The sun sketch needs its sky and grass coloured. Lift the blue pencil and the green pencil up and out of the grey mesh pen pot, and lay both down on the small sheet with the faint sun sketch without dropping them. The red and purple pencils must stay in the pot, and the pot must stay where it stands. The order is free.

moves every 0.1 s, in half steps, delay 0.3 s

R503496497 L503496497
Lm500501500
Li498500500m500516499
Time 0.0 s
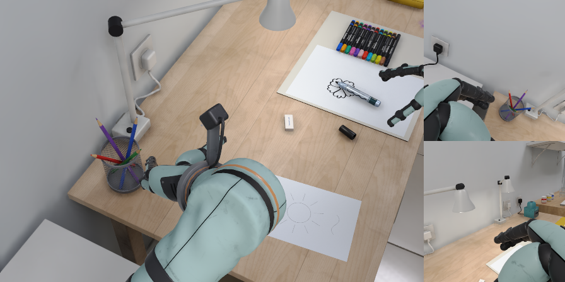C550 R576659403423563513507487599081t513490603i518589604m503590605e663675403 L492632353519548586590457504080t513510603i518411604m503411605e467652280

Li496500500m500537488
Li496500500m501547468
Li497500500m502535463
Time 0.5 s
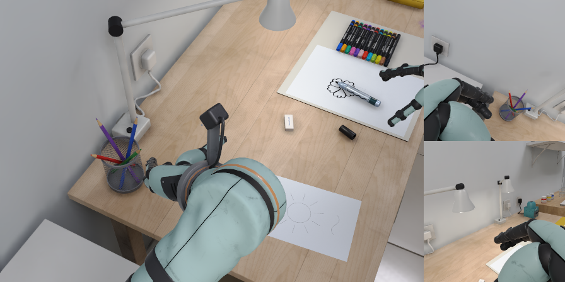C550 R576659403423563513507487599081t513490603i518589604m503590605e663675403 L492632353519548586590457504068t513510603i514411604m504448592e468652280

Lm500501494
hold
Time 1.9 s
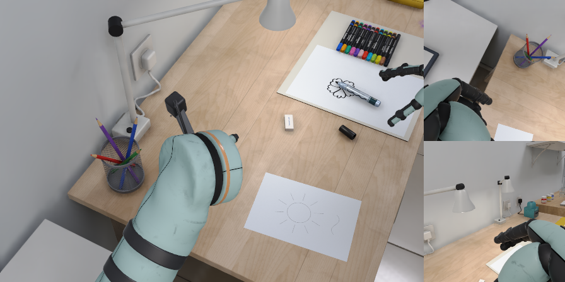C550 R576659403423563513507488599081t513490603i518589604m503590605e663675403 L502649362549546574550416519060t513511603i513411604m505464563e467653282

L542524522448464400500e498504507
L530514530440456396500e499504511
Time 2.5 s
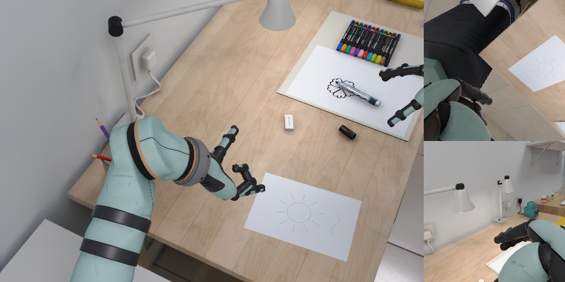C550 R576659403423563513507487599081t513490603i518589604m503590605e663675402 L514658372558527577440451563060t513511603i513411604m505464563e467655285

L434520565413440395500e499508506
L414534566415440397500e499514506
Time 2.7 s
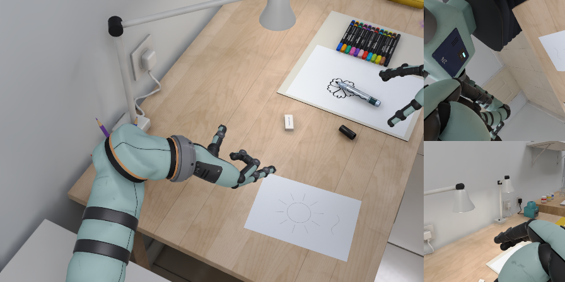C550 R576659403423563513507488599081t513490603i518589604m503590605e663675402 L511658378552531580416501554060t513511603i513411604m505464563e467656286

L402544558419442399500e500512500
L396560547425444403500e498514507
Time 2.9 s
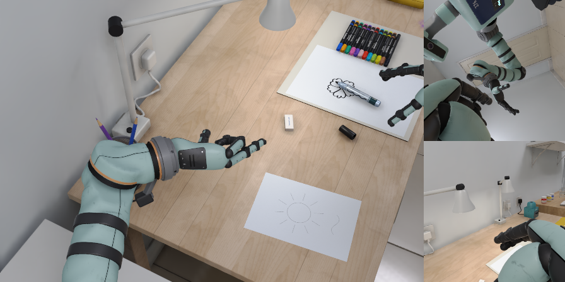C550 R576659403423563513507488599081t513490603i518589604m503590605e663676403 L504661386548538579417550526060t513511603i513411604m505464563e466656286

L393568537433446410500e498514504
L395572524441450416500e500510500
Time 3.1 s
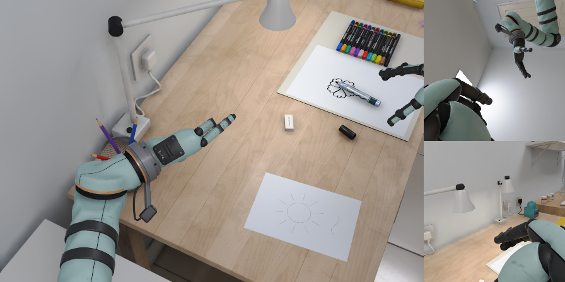C550 R576659403423563513507488599081t513490603i518589604m503590605e663675402 L493666392547545576442580488060t513511603i513411604m505464563e466657286

L405570511450454427500e500508503
L416566499459458438500e500508503
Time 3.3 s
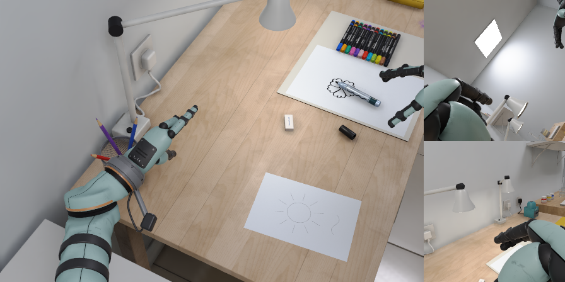C550 R576659403423563513507488599081t513490603i518589604m503590605e662676403 L481675397549549573477587457060t513511603i513411604m505464563e466658287

L430558493467462447500e500508500
L445546493474470459500e500506503
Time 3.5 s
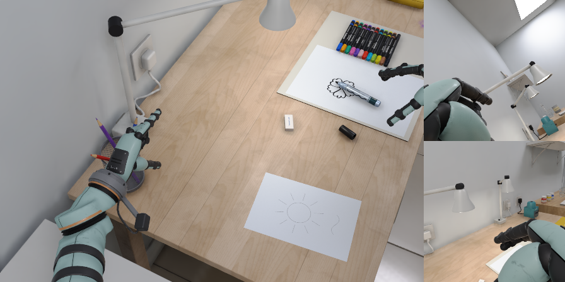C550 R576659403423563513507487599081t513490603i518589604m503590605e663675403 L470683398551549571510579439060t513511603i513411604m505464563e466658287

L462534492483478473500e500504503
L479518494491486486500
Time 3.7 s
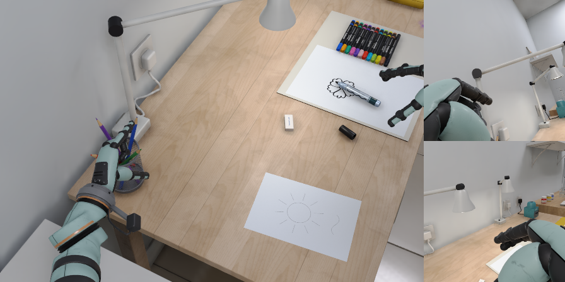C550 R576659403423563513507487599081t513490603i518589604m503590605e663675402 L462690398551547572535565433060t513511603i513411604m505464563e466659286

L495504497496494495500
hold
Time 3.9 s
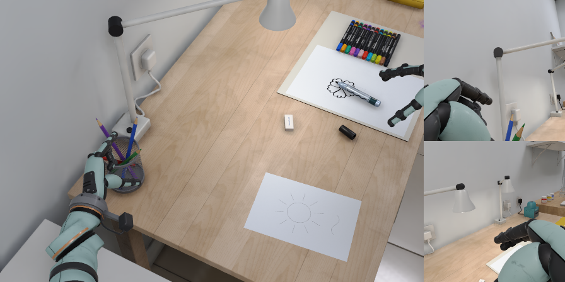C550 R576659403423563513507488599081t513490603i518589604m503590605e663675402 L457694397551546573547555432060t513511603i513411604m505464563e466659286

hold
hold
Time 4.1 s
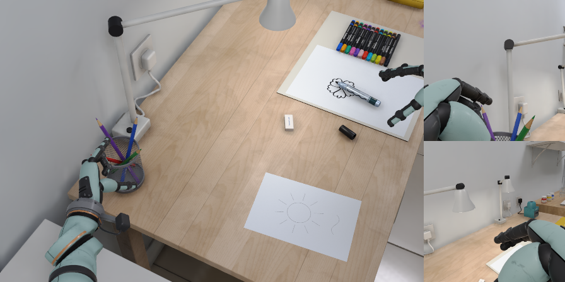C550 R576659403423563513507488599081t513490603i518589604m503590605e663675402 L456695397550546573550553432060t513511603i513411604m505464563e466659286

hold
L505494496
L505492496
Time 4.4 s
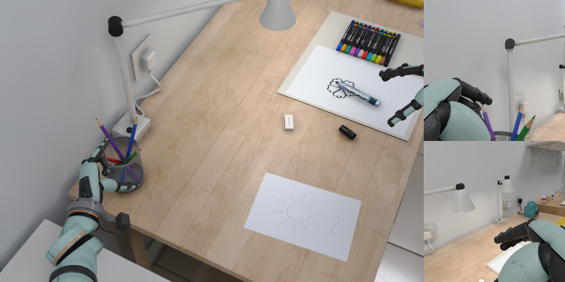C550 R576659403423563513507487599081t513490603i518589604m503590605e663675402 L456695397550547573550553432060t513511603i513411604m505464563e466659286

hold
hold
hold
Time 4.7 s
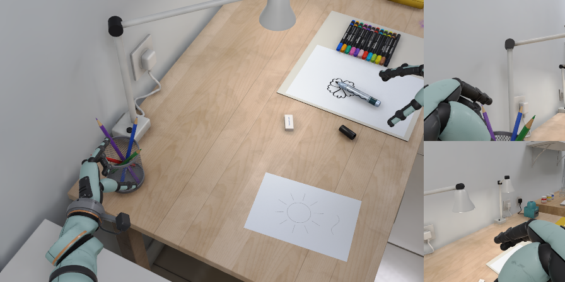C550 R576659403423563513507488599081t513490603i518589604m503590605e663675402 L456695397550547573550553432060t513511603i513411604m505464563e466658286

L514504514506494498500t500495501i500504501
L526512528507490496500t500491500i500509499
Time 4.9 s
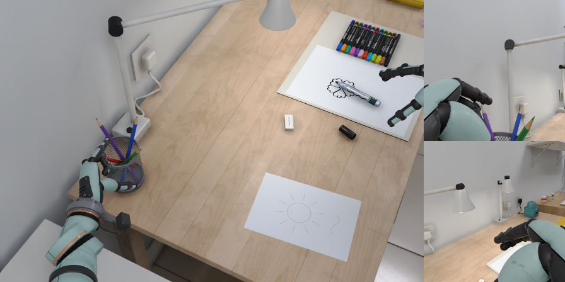C550 R576659403423563513507487599081t513490603i518589604m503590605e663675402 L456695397550547573550553432060t513511603i513411604m505464563e466658286

L527516532506490495500t500489496i500512494
L524514529507492496500t500487489i500514487
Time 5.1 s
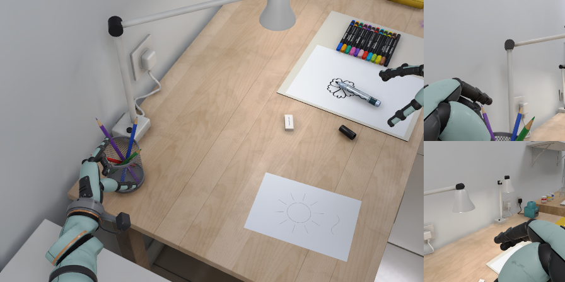C550 R576659403423563513507487599081t513490603i518589604m503590605e663675402 L457695398549545575552554434058t513509604i513412604m505464563e466661286

L514506517504494499500t500488487i500511488
Lt500489490i500510493
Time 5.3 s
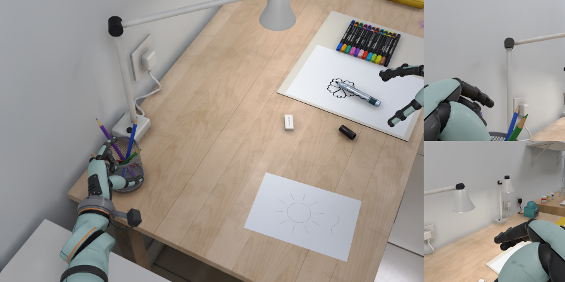C550 R576659403423563513507487599081t513490603i518589604m503590605e663675402 L460698402547542578555554437046t513502603i513422603m505464563e467667287

Lt501489495i501510498
Lt501490499i501511500
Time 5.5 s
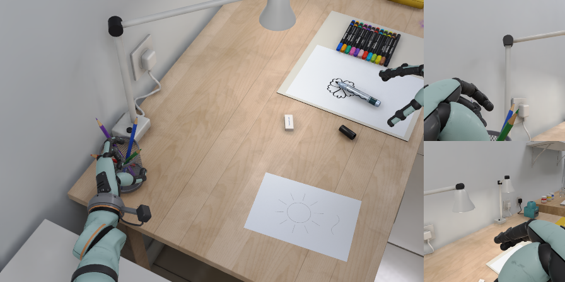C550 R576659403423563513507488599081t513490603i518589604m503590605e663675402 L461699405545541579557555439033t513493595i513431594m505464563e467672288

Lt501490500i501505500
L504496499t500497499i501503498m500500499
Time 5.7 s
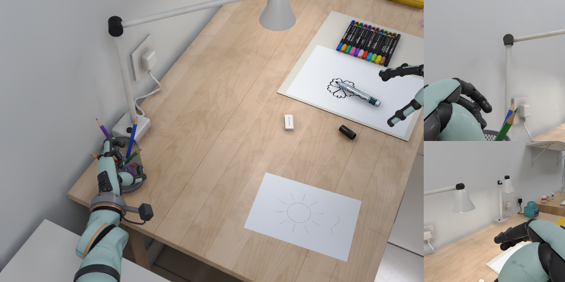C550 R576659403423563513507487599081t513490603i518589604m503590605e663675402 L461699405545541580557555439024t513487591i513436592m505464563e467672288

Lt499506500i500501500
Lt500502500i500504501
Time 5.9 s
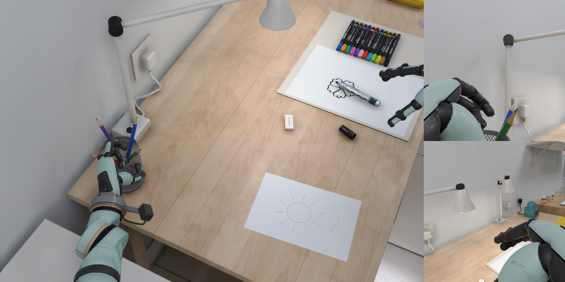C550 R576659403423563513507487599081t513490603i518589604m503590605e663675402 L461699405545541580557555439015t514481591i514442592m505464563e467672288

Lt500498500i500503501
hold
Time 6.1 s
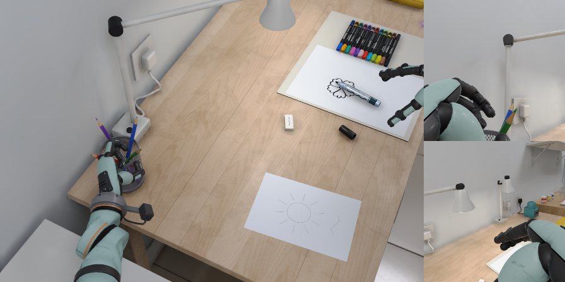C550 R576659403423563513507488599081t513490603i518589604m503590605e663675402 L461699405545541580557555439015t514481590i515442591m505464562e467672288

Lt500496500
Lt501496500
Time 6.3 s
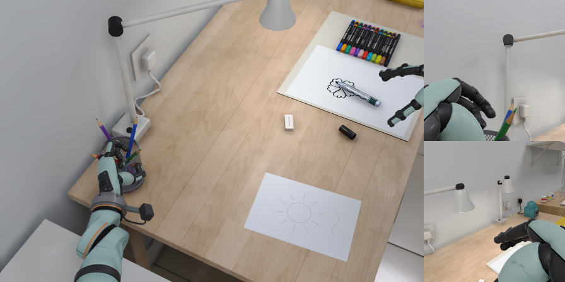C550 R576659403423563513507487599081t513490603i518589604m503590605e663675402 L461699405545541580557555439014t514481591i514444592m505464562e467672288

L505498503t501495498i501507497m500500499
L509500508t501500500i500501500m500500501
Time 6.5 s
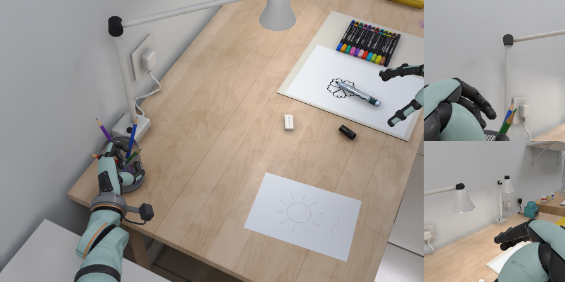C550 R576659403423563513507487599081t513490603i518589604m503590605e663675402 L461699405545541580557555439012t514479591i514445592m505464562e467672288

L509502508t500500499i500501500m500500501
L509502508t500500501i500497501
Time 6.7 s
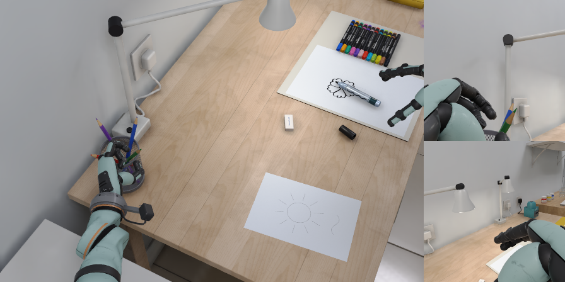C550 R576659403423563513507487599081t513490603i518589604m503590605e663675402 L462699405545541580557555439008t514476590i515446591m505464562e467672288

L507500505
Li500499500
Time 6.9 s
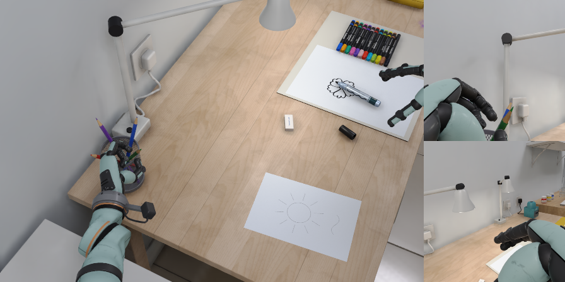C550 R576659403423563513507488599081t513490603i518589604m503590605e663675402 L462700406545541580557555439008t515476590i515447591m505464562e468674289

hold
Lt500498500i500502500
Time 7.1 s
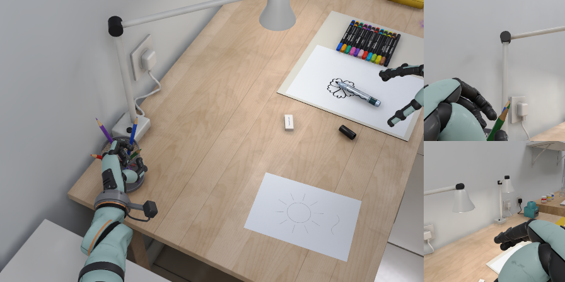C550 R576659403423563513507488599081t513490603i518589604m503590605e663675402 L463700407545541580557555439008t515476590i515446592m505464562e468675290

Lt500495500i500505500
hold
Li500505500
Li501505500
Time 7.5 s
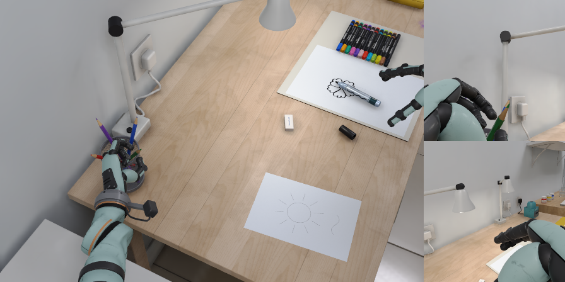C550 R576659403423563513507487599081t513490603i518589604m503590605e663675402 L463700407545541580557555439005t515474591i515447592m505464562e468675290

Lt500498500i501505500
Lt500498500i501505500
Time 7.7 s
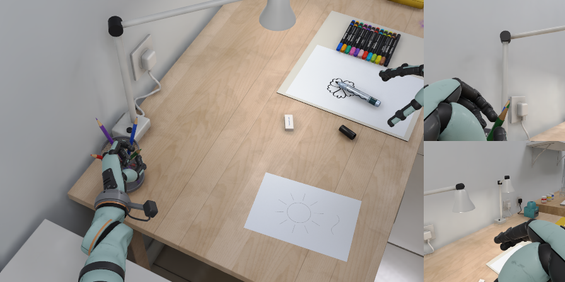C550 R576659403423563513507487599081t513490603i518589604m503590605e663675402 L463700407545541580557555439001t515471591i515450592m505464562e468675290

Lt500501500i500501500
Lt500499498i500502498m500500499
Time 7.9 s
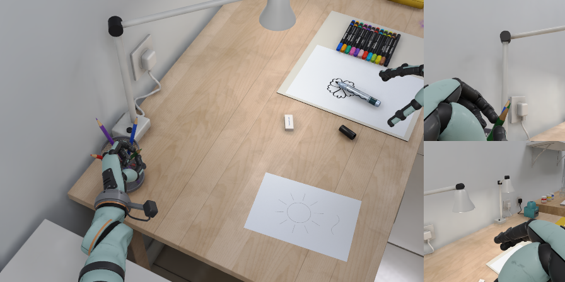C550 R576659403423563513507487599081t513490603i518589604m503590605e663675402 L463700407545541580557555439000t515470591i516453592m505464562e468675290

Lt500496497i500504496m500500498
Li501505497m500500497
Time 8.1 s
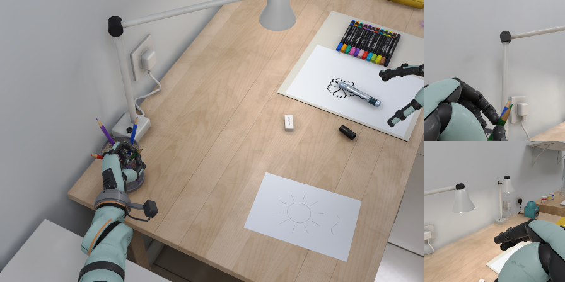C550 R576659403423563513507487599081t513490603i518589604m503590605e663675402 L463700407545541580557555439000t515470591i516454593m505464562e468675290

Lt501494497i501506497
Lm500500497
